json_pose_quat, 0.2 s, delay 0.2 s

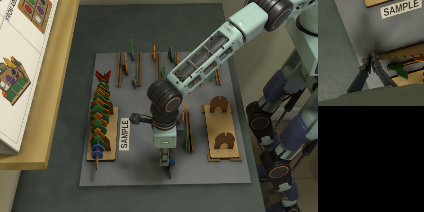R 586 367 59, 0 -7 -100, -9 -99 7, 3. Base. Camera 672 1150 1097, -6 -69 -72, -99 10 -1
{"arm": {"position": [0.586, 0.367, 0.059], "rotation": [0.037, 0.998, -0.043, 0.000], "gripper": 0.003}, "base": [0.000, 0.000, 0.000]}

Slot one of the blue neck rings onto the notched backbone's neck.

{"arm": {"position": [0.587, 0.367, 0.050], "rotation": [0.037, 0.998, -0.043, 0.001], "gripper": 0.000}}
